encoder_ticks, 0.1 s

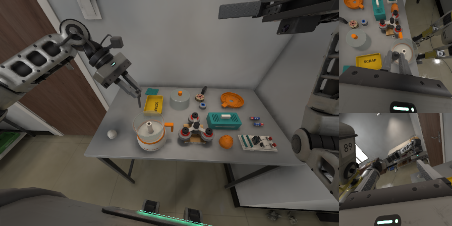R joints 55 22 -9 107 -61 84 -8, 364 -61 1296, -22 97 -7, 94 20 -28, 110. L joints 62 59 -49 105 -69 85 -62, 418 180 1060, -5 -63 -78, -97 22 -11, 19. Torso joints 446. Base. Head 9 49. Camera 117 12 1316, 65 10 -75, 16 -99 0
2677,2294,1945,3269,1355,3006,1961,110,2751,2715,1488,3237,1266,3017,1340,19,446,0,0,2048,2150,2605

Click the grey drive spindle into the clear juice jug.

2677,2294,1945,3269,1355,3006,1961,110,2709,2748,1514,3309,1328,2947,1420,9,446,0,0,2048,2151,2605
